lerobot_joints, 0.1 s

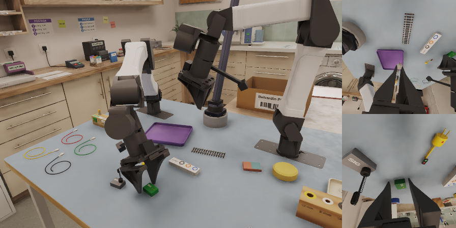R joints 38 47 64 48 70 -44, 451 47 14, 5 48 -87, -100 8 -2, 45. L joints 58 -8 103 65 81 -23, 199 60 160, 5 -36 -93, 99 14 0, 10. Camera 755 422 424, -69 -61 -40, -64 76 -6
{"right_j1.pos": 38.2, "right_j2.pos": 47.0, "right_j3.pos": 64.1, "right_j4.pos": 47.7, "right_j5.pos": 69.7, "right_j6.pos": -43.7, "right_grip.pos": 60, "left_j1.pos": 57.9, "left_j2.pos": -7.9, "left_j3.pos": 103.2, "left_j4.pos": 65.1, "left_j5.pos": 81.2, "left_j6.pos": -22.7, "left_grip.pos": 14}

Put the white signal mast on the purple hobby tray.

{"right_j1.pos": 38.2, "right_j2.pos": 47.0, "right_j3.pos": 64.1, "right_j4.pos": 47.5, "right_j5.pos": 69.8, "right_j6.pos": -43.7, "right_grip.pos": 64, "left_j1.pos": 57.9, "left_j2.pos": -7.9, "left_j3.pos": 103.1, "left_j4.pos": 65.1, "left_j5.pos": 81.2, "left_j6.pos": -22.7, "left_grip.pos": 0}
